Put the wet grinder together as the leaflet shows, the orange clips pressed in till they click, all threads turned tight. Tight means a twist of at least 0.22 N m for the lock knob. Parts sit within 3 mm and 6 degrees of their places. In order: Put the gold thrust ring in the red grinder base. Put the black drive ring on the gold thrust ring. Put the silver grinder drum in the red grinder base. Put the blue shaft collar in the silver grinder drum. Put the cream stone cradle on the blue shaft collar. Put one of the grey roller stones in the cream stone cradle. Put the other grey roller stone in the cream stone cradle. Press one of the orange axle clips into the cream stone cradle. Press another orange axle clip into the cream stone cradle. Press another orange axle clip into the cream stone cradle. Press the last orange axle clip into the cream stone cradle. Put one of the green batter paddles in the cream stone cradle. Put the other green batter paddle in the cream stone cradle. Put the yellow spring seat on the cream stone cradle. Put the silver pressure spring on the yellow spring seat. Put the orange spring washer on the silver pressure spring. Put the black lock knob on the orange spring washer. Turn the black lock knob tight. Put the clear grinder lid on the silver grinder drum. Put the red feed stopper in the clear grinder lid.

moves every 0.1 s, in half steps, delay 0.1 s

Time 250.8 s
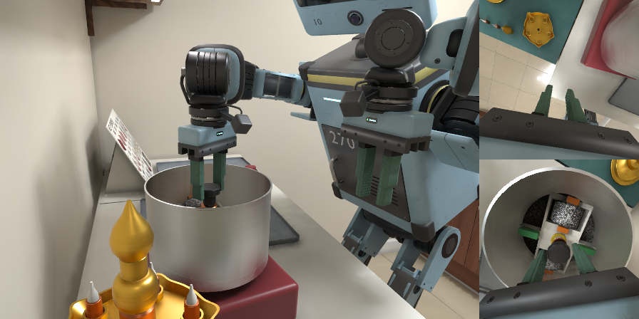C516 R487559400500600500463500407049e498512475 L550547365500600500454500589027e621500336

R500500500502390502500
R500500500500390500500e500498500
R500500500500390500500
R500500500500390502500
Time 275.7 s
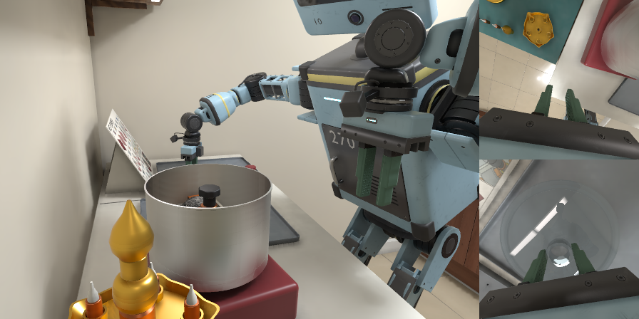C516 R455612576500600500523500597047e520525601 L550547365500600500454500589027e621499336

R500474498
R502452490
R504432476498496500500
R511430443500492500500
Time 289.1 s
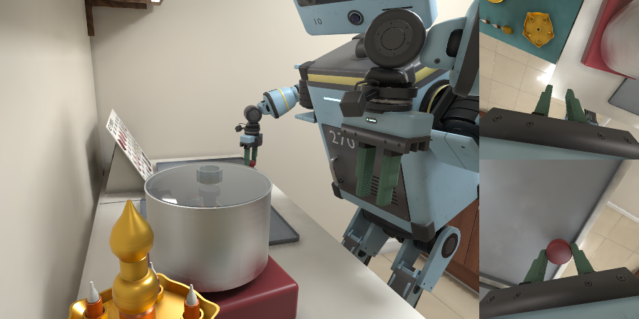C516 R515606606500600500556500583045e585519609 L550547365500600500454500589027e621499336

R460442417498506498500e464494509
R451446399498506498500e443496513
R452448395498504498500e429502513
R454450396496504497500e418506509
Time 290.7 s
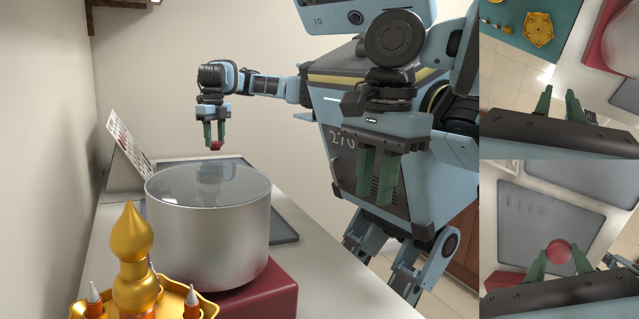C516 R481564514504600495568500573045e506521591 L550547365500600500454500589027e621499336

R486460380498504500500
R490460381498506500500
R492460381498506498500
R492460381
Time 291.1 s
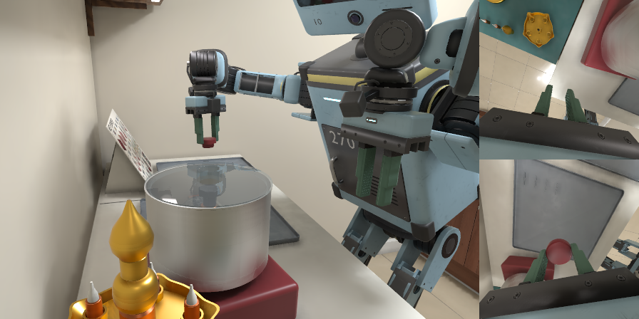C516 R478555488505600494571500570045e488517568 L550547365500600499454500589027e621499336

R492462381498504500500e467470387
R494460382498506500500
R497460380498504500500
R503462381498504500500
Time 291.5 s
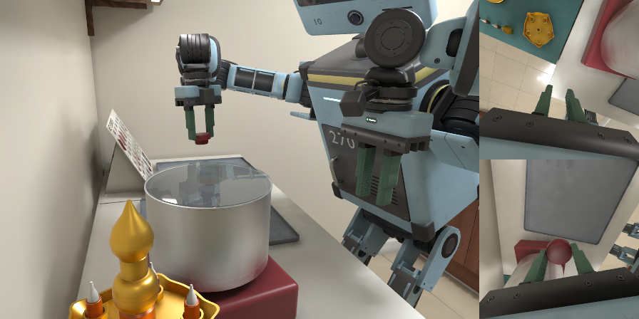C516 R476546461506600493573500568045e480511542 L550547365500600499454500589027e621499336

R507464380498504500500
R511468378498506500500e518468385
R515472379496506499500
R519476379496504501500
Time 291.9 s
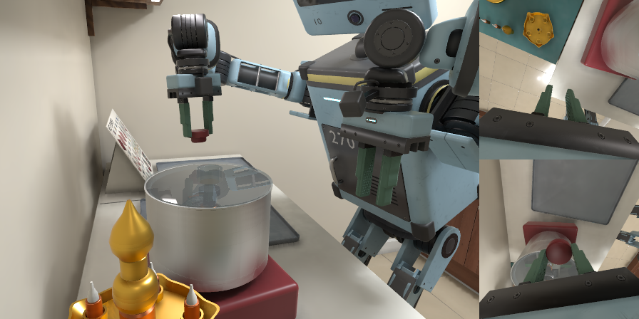C516 R478539434507599493576499565045e481505515 L550547365500600499454500589027e621499336

R518482383498504502500
R516486397498504500500
R513488417498504500500
R509492445
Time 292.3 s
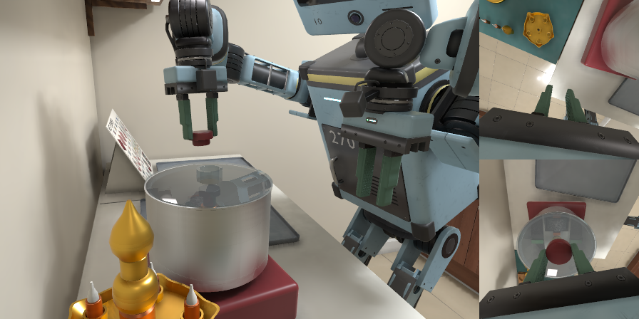C516 R482535410508599491578499563045e491501490 L550547365500600500454500589027e621499336

R503496468
R498498486
R499498496498500500500
hold
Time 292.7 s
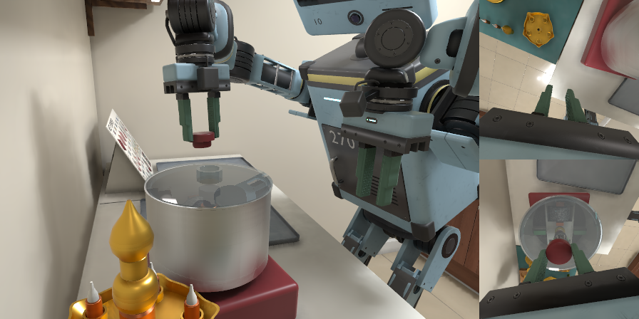C516 R483534404508599491578500562045e497500481 L550547365500600500454500589027e621499336

hold
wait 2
R500502502
hold
hold
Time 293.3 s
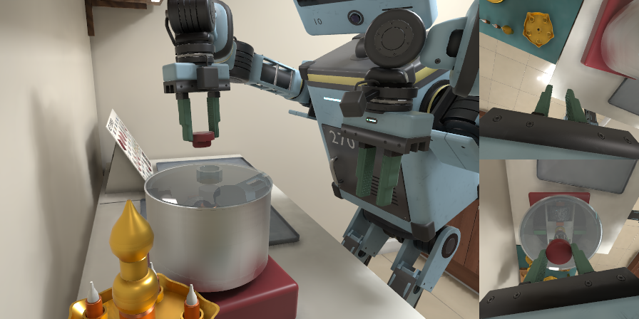C516 R483534404508599490578500562045e496500481 L550547365500600500454500589027e621499336

hold
R503506494
R507512491
R515520484
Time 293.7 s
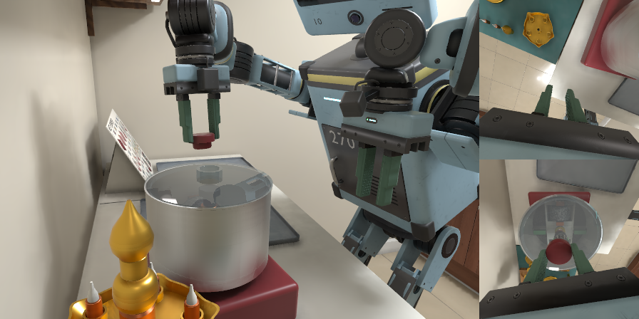C516 R484535403508599490578500562045e497501481 L550547365500600500454500589027e621499336

R517526480498500500500
R515528484
R510524489
R505520495e500502500
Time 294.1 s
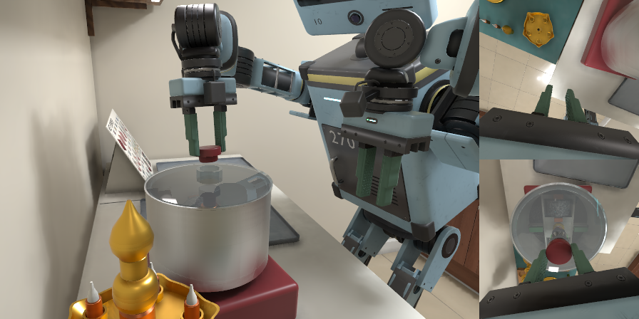C516 R487541400508599490578500562045e497504479 L550547365500600500454500589027e621499336

R500516500e497498506
R495508503e495502505
R495506507
R497502504506500503500
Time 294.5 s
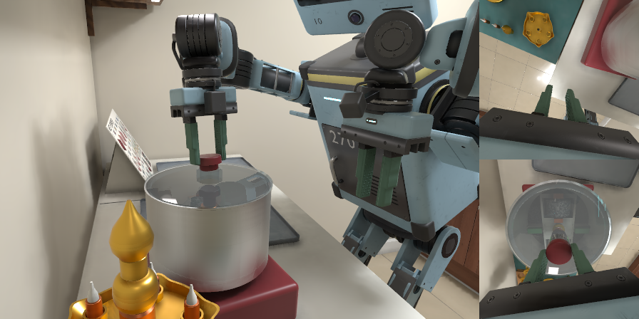C516 R486544400508599489578500562045e496505480 L550547365500600500454500589027e621499336

R500506500511500508500
R505508495513500510500
R503508496513500510500
R500506498507500507500
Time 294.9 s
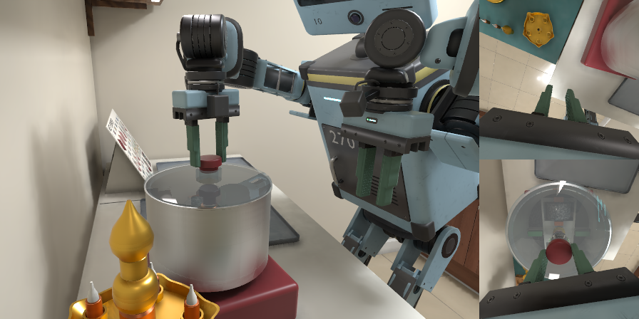C516 R487545400502600498578500562045e501504475 L550547365500600500454500589027e621499336

hold
R500502500
hold
R500504500
R500510500
R500520500
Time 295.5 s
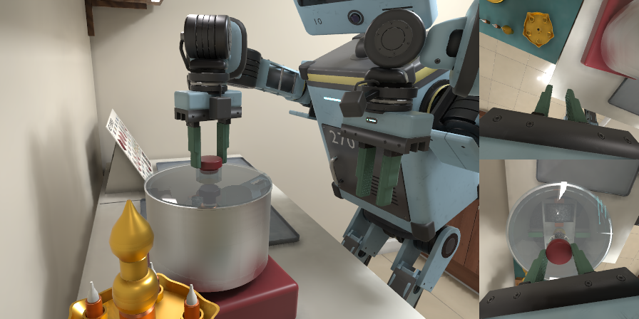C516 R487545400500600499578500562045e501504474 L550547365500600500454500589027e621499336

R500528500
R500536500
R500532498
R500528498
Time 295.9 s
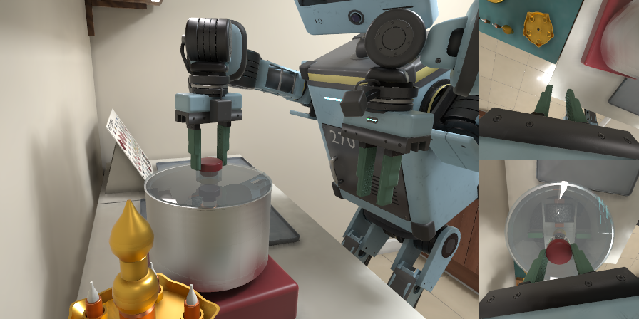C516 R487546400500600498579501562045e500504475 L551547365500600500454500589027e621499336

R500522498
R500514498
R500508498
R500502498
hold
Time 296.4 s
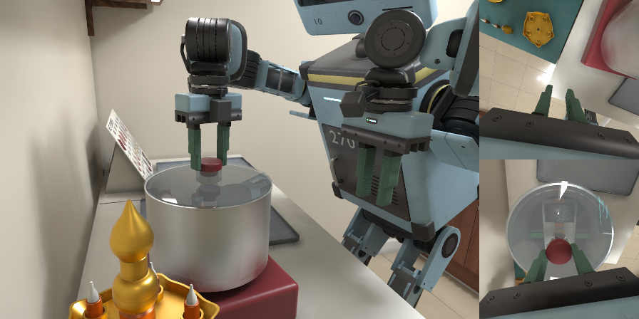C516 R487546400500600499579501562045e500504475 L550547365500600500454500589027e621499336

hold
hold
R500502500500500498512
hold
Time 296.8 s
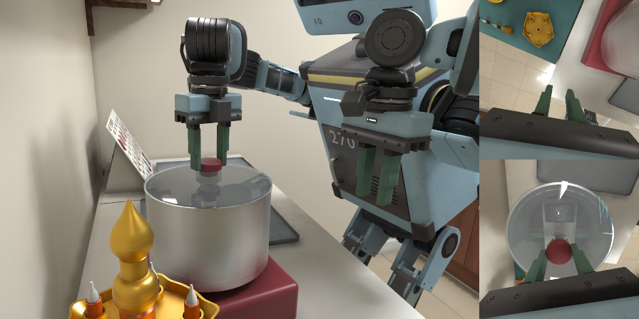C516 R487546400500600499579501562045e501504475 L550547365500600500454500589027e621499336

hold
hold
R502494500 L500500500
R502486500
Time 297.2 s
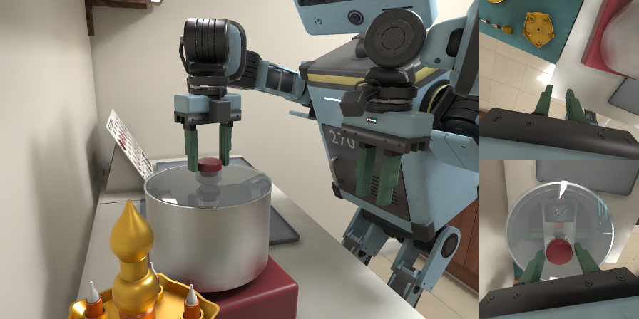C516 R487546399501600499579500562057e501505475 L550547365500600500454500589027e621499336

R500472502
R495458503
R490446511
R480440525
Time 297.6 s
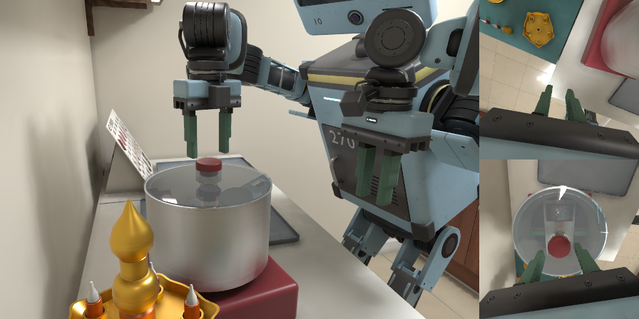C516 R487539400501600499579500562057e502502474 L550547365500600500454500589027e621499336

R472444534
R470454538
R475466530e491478519
R483478520e496482512
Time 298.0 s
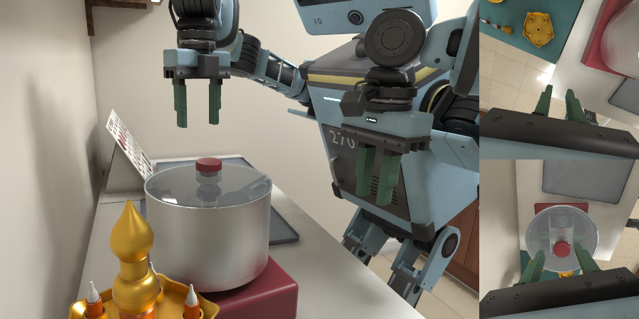C516 R481527407501600498579500562057e501496478 L550547365500600500454500589027e621499336

R493488509
R497496504
hold
hold
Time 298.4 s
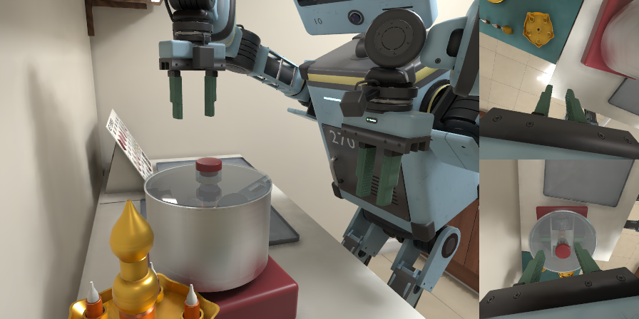C516 R479525409501600499579500562057e500494480 L550547365500600500454500589027e621499336

hold
hold
hold
hold
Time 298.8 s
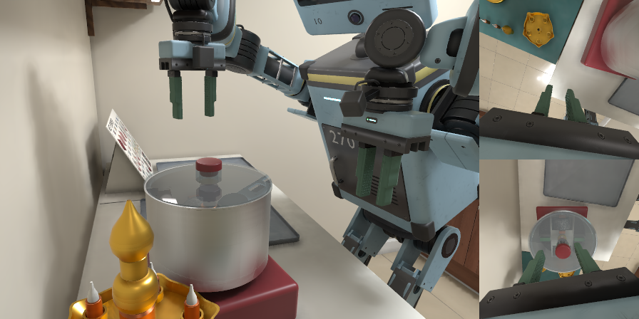C516 R479525409501600499579500562057e500494480 L550547365500600500454500589027e621499336

hold
hold
hold
hold
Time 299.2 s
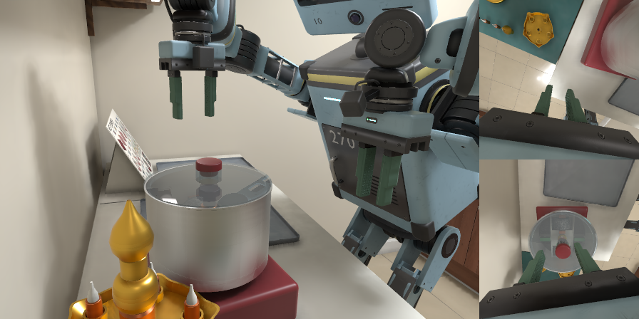C516 R479525409501600499579500562057e500494480 L550547365500600500454500589027e621499336

done
